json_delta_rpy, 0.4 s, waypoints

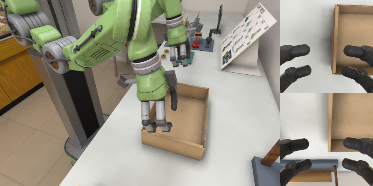R 610 -210 1002, 31 7 -95, -21 98 0, 48, tips 18 -32 131, 18 32 131, -18 32 130, -18 -32 131. L 543 103 1000, 30 6 -95, 20 -98 1, 47, tips 19 32 131, 18 -31 131, -18 -31 131, -18 32 131. Base. Camera 715 -486 1319, -43 66 -62, 85 53 -3

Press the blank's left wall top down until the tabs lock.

{"done": true}
